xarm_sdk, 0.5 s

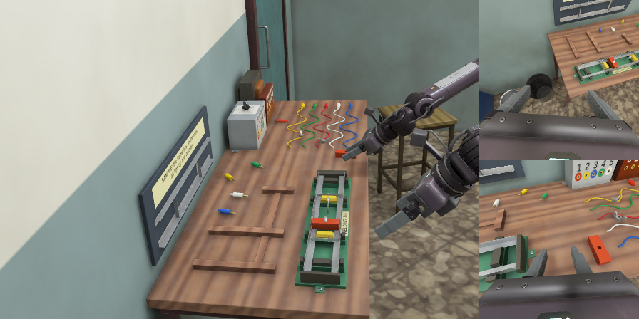R 626 -250 60, 80 12 -59, 15 -99 0, 46. L 266 438 302, 68 5 -73, -1 -100 -8, 110. Base. Camera 22 1284 854, 51 -74 -44, -85 -52 -9
right.set_servo_cartesian([625.8, -249.6, 60.1, 179.9, -53.9, 8.9])
right.set_gripper_position(354)
left.set_servo_cartesian([266.4, 437.7, 302.1, -173.9, -42.5, -4.5])
left.set_gripper_position(850)
base.move(0.0, 0.0, 0.0)

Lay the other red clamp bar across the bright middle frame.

right.set_servo_cartesian([633.6, -319.1, 60.2, 179.9, -54.0, 13.6])
left.set_servo_cartesian([266.2, 437.1, 302.4, -173.8, -42.6, -4.6])
base.move(0.2, 0.0, 0.0)
